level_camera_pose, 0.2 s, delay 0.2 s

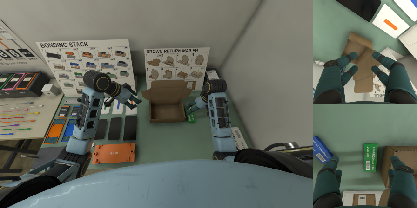R 251 595 311, -1 100 1, -100 -1 -8, 112, tips 19 -66 131, 19 66 131, -19 66 131, -19 -66 131. L -111 481 313, 41 88 22, -54 4 84, 33, tips 18 24 132, 19 -24 131, -19 -24 131, -19 24 131. Base. Head -7 59. Camera 1538, 0 86 51, 100 0 0
R563649328499600501400499492112t500500500i500500500m500500500r500500500 L472620328541588522446504584033t500500500i500500500m500500500r500500500 B500500500 E500500

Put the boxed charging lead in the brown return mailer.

R564658333500600501400500493112r500499500
